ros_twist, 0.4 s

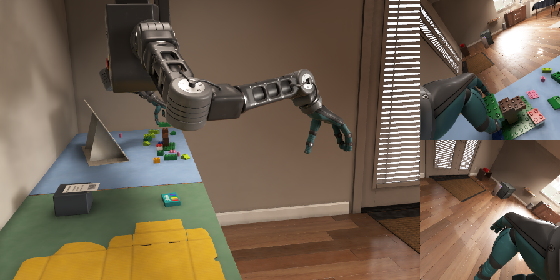R 506 -407 1020, 0 0 -100, 100 0 0, 96, tips 15 -12 123, 21 106 124, 4 106 125, -13 107 122. L 193 739 913, -4 -19 -98, -98 19 1, 38, tips 16 -11 124, 15 -85 125, 6 -45 63, -10 -43 56. Base. Camera -115 -1445 1334, 24 94 -23, 97 -26 -3

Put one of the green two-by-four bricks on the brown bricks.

right_twist: {linear: {x: 0.000, y: 0.000, z: 0.000}, angular: {x: 0.00, y: 0.00, z: 0.00}}
right_gripper: {position: 0.096}
right_thumb: {thumb_x: 0.000, thumb_y: 0.000, thumb_z: 0.000}
right_index: {index_x: 0.000, index_y: 0.000, index_z: 0.000}
right_middle: {middle_x: 0.000, middle_y: 0.000, middle_z: 0.000}
right_ring: {ring_x: 0.000, ring_y: 0.000, ring_z: 0.000}
left_twist: {linear: {x: 0.000, y: 0.005, z: -0.032}, angular: {x: 0.00, y: 0.00, z: 0.00}}
left_gripper: {position: 0.023}
left_thumb: {thumb_x: 0.000, thumb_y: 0.000, thumb_z: 0.000}
left_index: {index_x: 0.000, index_y: 0.000, index_z: 0.000}
left_middle: {middle_x: 0.000, middle_y: 0.000, middle_z: 0.000}
left_ring: {ring_x: 0.000, ring_y: 0.000, ring_z: 0.000}
cmd_vel: {linear: {x: 0.000, y: 0.000}, angular: {z: 0.000}}
